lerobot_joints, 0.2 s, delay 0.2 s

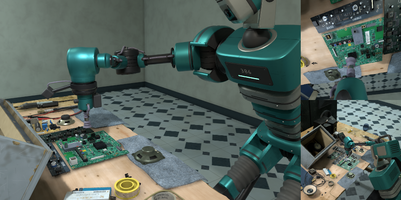R joints 116 46 -76 105 85 -99 58, 533 -205 776, -1 0 -100, 0 -100 0, 40. Torso joints 249. Camera 730 459 1040, -50 -82 -27, -85 52 -1
{"j1.pos": 115.9, "j2.pos": 46.2, "j3.pos": -75.6, "j4.pos": 104.7, "j5.pos": 85.5, "j6.pos": -98.5, "j7.pos": 57.5, "grip.pos": 100, "t1.pos": 248.9}

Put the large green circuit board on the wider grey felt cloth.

{"j1.pos": 116.3, "j2.pos": 45.0, "j3.pos": -75.6, "j4.pos": 95.1, "j5.pos": 83.8, "j6.pos": -98.1, "j7.pos": 49.0, "grip.pos": 100, "t1.pos": 248.9}
